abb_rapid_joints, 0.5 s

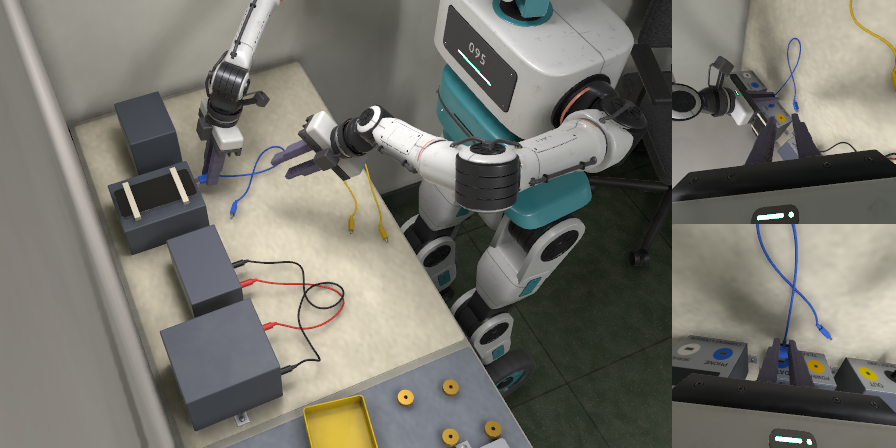R joints 85 44 -104 86 75 -63 52, 578 -271 49, 26 -3 -96, 8 100 -1, 16. L joints 109 11 -119 111 -133 37 -10, 469 -121 178, 45 -54 -71, -45 55 -71, 30. Torso joints 392. Base. Camera 874 779 1354, -29 -50 -81, -88 48 2
T_ROB_R: MoveAbsJ [84.9,44.0,-103.5,85.5,74.8,-62.9,51.6], vmax, fine, tool0;
T_ROB_R: g_MoveTo 15.6;
T_ROB_L: MoveAbsJ [109.4,10.6,-119.2,110.9,-132.6,36.6,-10.2], vmax, fine, tool0;
T_ROB_L: g_MoveTo 29.5;
Set_torso [392.2];
Set_base [0.0,0.0,0.0];

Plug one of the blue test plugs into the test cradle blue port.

T_ROB_R: MoveAbsJ [84.6,43.1,-103.1,83.5,75.5,-62.9,50.2], vmax, fine, tool0;
T_ROB_R: g_MoveTo 0.2;
T_ROB_L: MoveAbsJ [109.3,10.6,-119.2,110.8,-132.6,36.5,-10.3], vmax, fine, tool0;
Set_base [0.1,0.0,0.0];
